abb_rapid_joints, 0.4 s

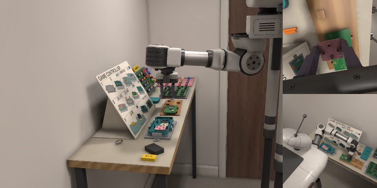R joints -25 97 93 116 86 84 -4, 613 -242 75, 1 -1 -100, -100 -6 -1, 44. Torso joints 671. Base. Camera 328 1249 483, 27 -93 -25, -96 -26 -6
MoveAbsJ [-24.8,96.8,93.3,115.8,85.7,83.8,-4.0], vmax, fine, tool0;
g_MoveTo 43.6;
Set_torso [671.2];
Set_base [0.0,0.0,0.0];

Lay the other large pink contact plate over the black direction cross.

MoveAbsJ [-44.0,97.4,92.5,127.3,85.5,83.7,4.4], vmax, fine, tool0;
g_MoveTo 41.7;
Set_torso [673.0];
Set_base [-0.2,0.0,0.0];
